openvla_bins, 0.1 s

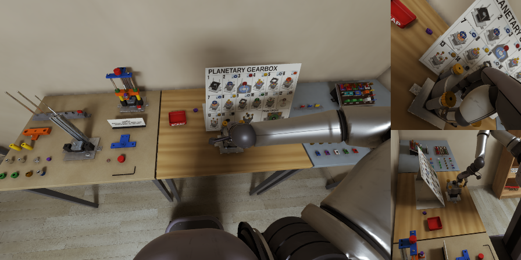R 134 30 631, 0 55 84, 12 -83 54, 17, tips 13 18 104, 13 60 105, 5 36 62, -8 34 55. Base. Camera 669, 0 -55 -83

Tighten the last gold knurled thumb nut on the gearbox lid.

128 128 128 128 128 128 34 128 128 128 128 127 128 128 128 128 128 128 128 128 128 128
